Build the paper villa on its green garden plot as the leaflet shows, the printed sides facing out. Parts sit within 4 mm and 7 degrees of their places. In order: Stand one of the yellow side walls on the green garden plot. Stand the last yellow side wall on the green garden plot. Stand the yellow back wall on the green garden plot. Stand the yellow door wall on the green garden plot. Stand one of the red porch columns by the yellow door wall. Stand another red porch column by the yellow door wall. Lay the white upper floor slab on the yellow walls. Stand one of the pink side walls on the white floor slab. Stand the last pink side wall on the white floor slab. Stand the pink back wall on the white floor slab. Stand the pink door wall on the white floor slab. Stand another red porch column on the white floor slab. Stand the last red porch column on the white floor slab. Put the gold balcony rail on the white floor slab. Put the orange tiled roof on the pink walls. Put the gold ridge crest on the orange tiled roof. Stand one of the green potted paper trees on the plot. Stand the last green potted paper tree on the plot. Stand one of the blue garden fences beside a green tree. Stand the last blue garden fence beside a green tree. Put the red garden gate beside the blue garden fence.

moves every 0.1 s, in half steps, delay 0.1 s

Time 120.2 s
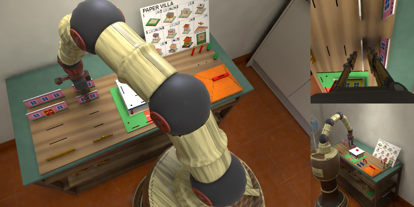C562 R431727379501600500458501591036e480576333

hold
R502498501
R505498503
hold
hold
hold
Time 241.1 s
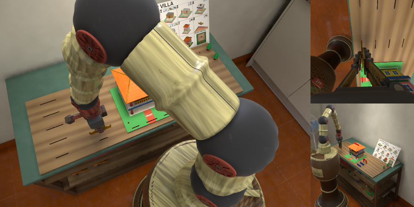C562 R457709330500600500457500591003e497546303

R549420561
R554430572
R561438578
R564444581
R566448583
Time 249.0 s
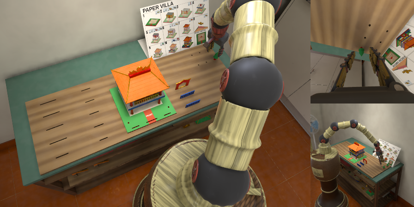C562 R600719453523595522430500571050e568580362

R515560510504500499500
R511554509
R509540508
R508528506
hold
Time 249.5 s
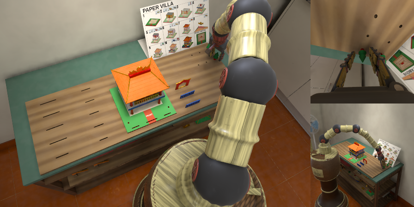C562 R605734457524594523429500571050e572594367

hold
R498494499
hold
hold
hold
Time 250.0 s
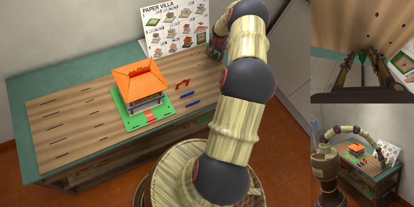C562 R606736458524594524429500571050e572596368

R501496498500500500476
R503494495
hold
hold
R499496498
hold
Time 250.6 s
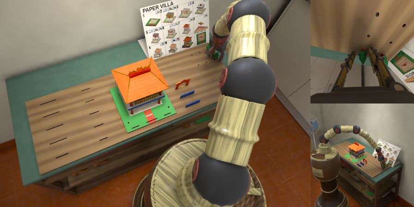C562 R606735457524594524429500571045e572595368

hold
hold
R501496496502500499497
hold
hold
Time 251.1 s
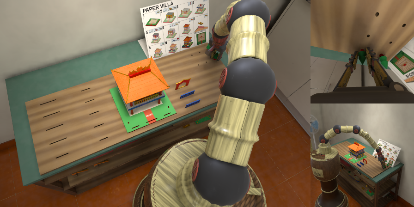C562 R606735458524594524429500571027e572595368

hold
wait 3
R499484498
R501472496
R505454488
R508442477
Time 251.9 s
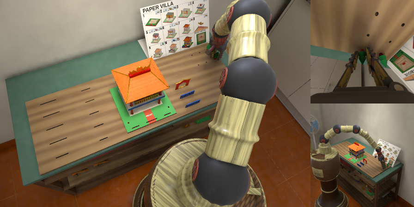C562 R606733458524594525429500571027e572593367

R515420466
R519404457498498501500
R523392451
R520394448498498501500
R511402447500496500500
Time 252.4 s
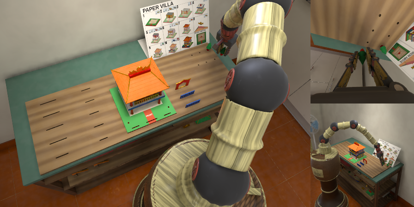C562 R609714449524594525428500570027e573575358

R498414442
R479430435498496501500
R460442428498494501500
R441458421498494501500
R428472419498494501500
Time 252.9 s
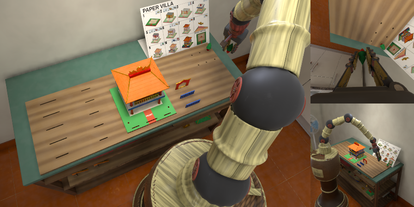C562 R607694435523594526426499567027e570556344

R417486416498492501500e458458458
R411492418498492501500e457464459
R409494418498492501500e456468457
R409498416498492501500e458474456
R409496416498492501500
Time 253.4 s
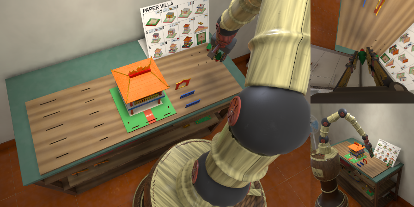C562 R587690415521594528422500562027e560544330

R409496416498492501500
R409494418499492502500
R411496416499492502500
R411496418501492502500
R409498416500492500500
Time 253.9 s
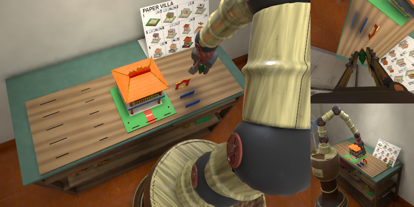C562 R564690395520594529417500556027e550539314

R409496416498492501500
R409496416499492502500
R409496418499492502500
R409498416499490502500
R407496419499490502500
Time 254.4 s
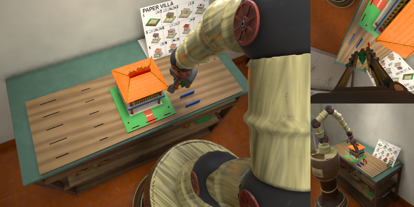C562 R542689375518593531414500551027e543538296

R409496416497492503500e483494457
R409496418497492503500e485490465
R409496418499492502500e487492469
R409498418499492502500e485494471
R410498420499492502500e485498477
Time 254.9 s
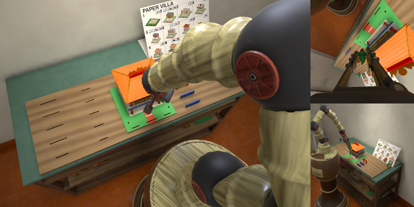C562 R519688355516593532410500544027e540537283

R413504425496492501500
R418510434496492501500
R425524451497494503500
R434540467497494503500
R445558489497494503500
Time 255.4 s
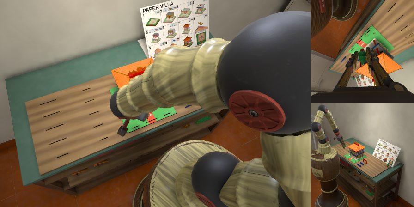C562 R498690338514593533408500539027e534539279

R456570507
R466584525499496502500
R473594537
R479596542501496502500
R483592541
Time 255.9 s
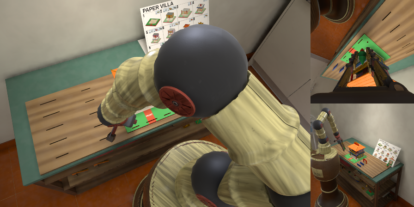C562 R488707339513594533407501536027e519552289

R485578536501498504500
R488562529
R492542517
R500528506e484526515
R502514501
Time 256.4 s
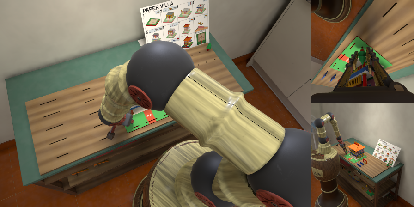C562 R483728348513594533406501534027e510568298

hold
hold
hold
hold
hold
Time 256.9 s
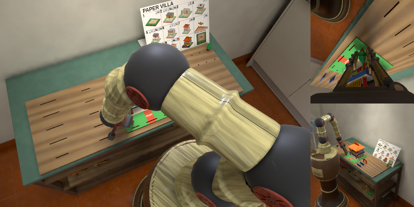C562 R483730348512594533406500534027e509570299

hold
hold
hold
R503498503
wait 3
R502498501
R505498503
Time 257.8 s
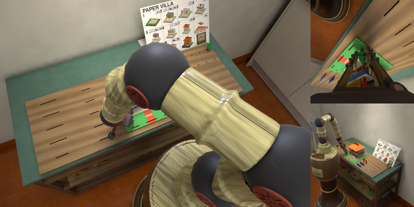C562 R483730349512594533406500534027e509570299

R505502503
R502502501
R502504499
R502506499
R504508499
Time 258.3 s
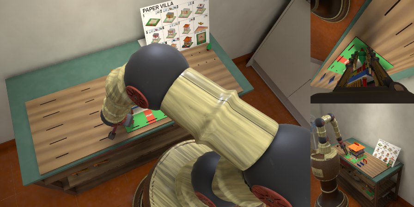C562 R484731349512594533406500534027e509571300

R502508499
R502508499
R502508499
R502504499
hold
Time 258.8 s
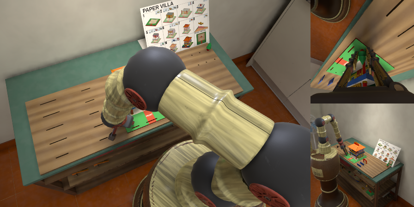C562 R484734349512594533406500534027e508573300

hold
R502498499500500500519
hold
hold
hold
hold
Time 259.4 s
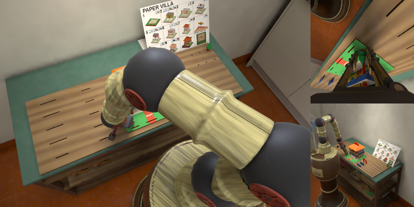C562 R483734349512594533406500534030e508573300

hold
hold
hold
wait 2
R501484496500500500503
R500470492
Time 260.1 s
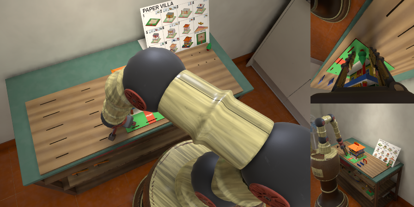C562 R483734349512594533406500534046e508573300

R498450486
R499438482
R499422488
R501412496498498501500
R501396502
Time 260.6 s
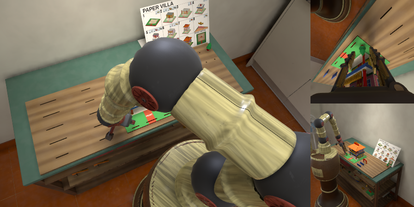C562 R483720346512593534406499534049e512563295

R503386503499498498500
R502378501499496498500
R504378501499492498500
R506380505499492498500
R511388509499492498500
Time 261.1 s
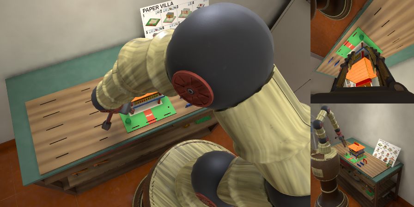C562 R483691346509594534404499529049e524543287

R520406519498492499500
R532424532498490499500
R547450547499490498500
R561468557499490498500
R572492566501490498500
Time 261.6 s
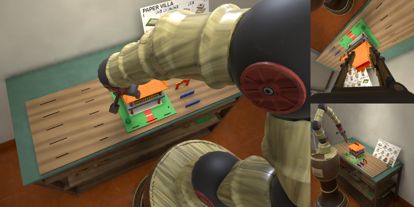C562 R488673352507594534402499522049e536531280

R581508576501488498500
R586520581502486499500
R589524582502486499500
R588524580502486499500
R588524580501486498500
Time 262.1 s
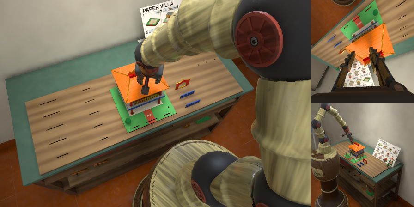C562 R509676372502594534400499509049e538530288

R589524582501486498500
R586524581501486498500
R580522574502486499500
R574520566502488499500
R568518559501490498500
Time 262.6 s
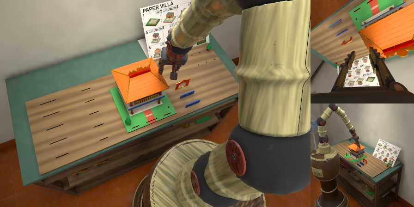C562 R529683392498594534400498497049e541530309

R561514553501490498500
R556510548502492499500
R555512546502492499500
R567518557502490499500e534534551
R579524569502486499500e541540561
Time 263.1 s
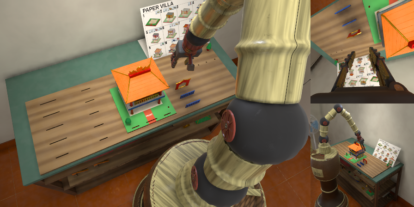C562 R543687406495594533401499489049e547534322

R586526579502486499500e546546564
R586526579501486498500
R583522578501486498500
R583520576502486499500
R583522576502486499500
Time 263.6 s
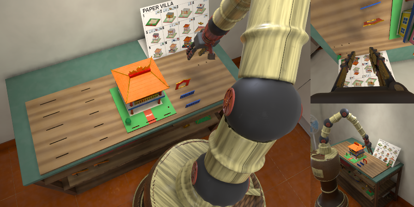C562 R562694424492594532403499478049e559546337

R585524577502486499500
R583524578502486499500
R583524578502486499500
R583524578501488498500
R579528577501490498500
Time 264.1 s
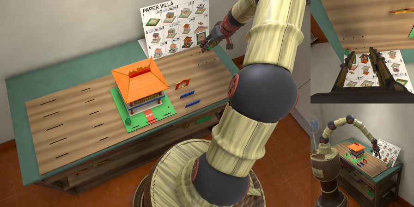C562 R585702446486594531407498464049e572561350

R570538575502492499500
R559548574502494499500
R541560569504496499500
R524568566504496499500
R506578557
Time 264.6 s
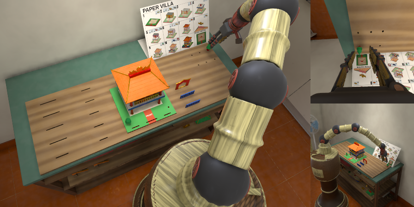C562 R600714465484594529409498458049e582584363

R493582548
R487574533
R486562523
R489542514
R493528506
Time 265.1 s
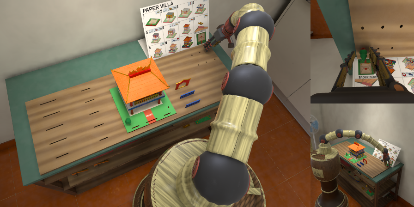C562 R599733476484594529410498457049e583607371

R496510501
hold
hold
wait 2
R498498494
R496498493
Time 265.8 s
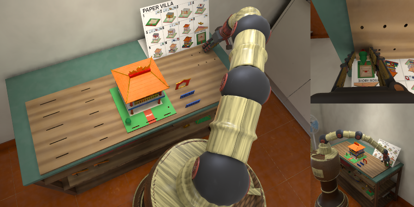C562 R598736476485594530410499457049e582611372

hold
hold
hold
R503494495500500500477
R503492495
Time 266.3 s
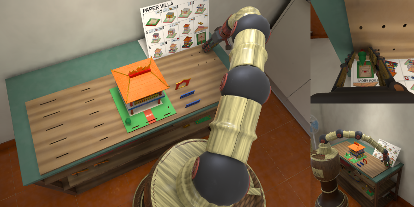C562 R598736476485594530409499458049e582611372

R503492495
hold
hold
hold
hold
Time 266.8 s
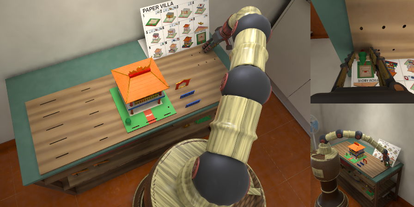C562 R598736476485594530409499458049e582610372

hold
hold
hold
R501494496500500500497
hold
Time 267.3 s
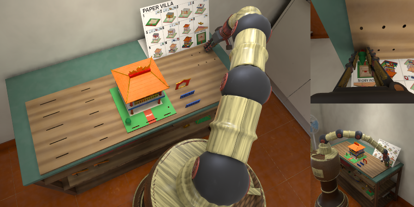C562 R598736476485594530409499458027e582610372

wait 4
R501494498
hold
hold
R501482498
R501472496
R506464486
R510466470
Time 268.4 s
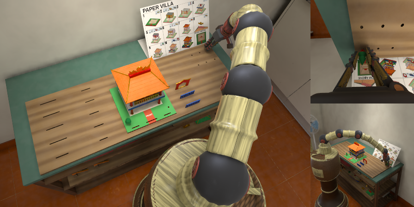C562 R599732476485594530409499458027e583608371

R516462447500498500500
R516454427500494500500
R509454410500490500500
R496456401500488500500
R474464399498484501500
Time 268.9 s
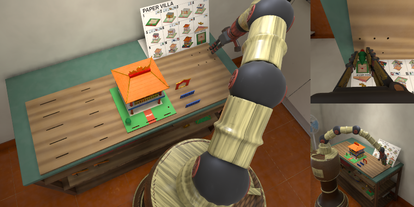C562 R602723460484594530411499454027e585591364

R457470398498480501500
R444476402498476501500
R434482403498474501500
R429484406498474501500
R427486407498476501500
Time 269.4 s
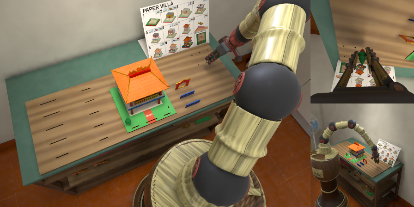C562 R591717438479594528420500440027e581573353

R425486407498476501500
R424486406498474501500
R425486407498474501500
R425486407498474501500
R425486407499474502500
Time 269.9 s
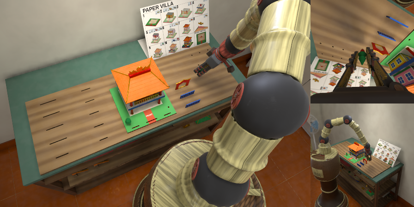C562 R573714415475594523434500425027e573562342

R427486407499474502500
R427486407498476501500
R427486407498476501500e465470466
R425490407498476501500e466474470
R428496411499476502500
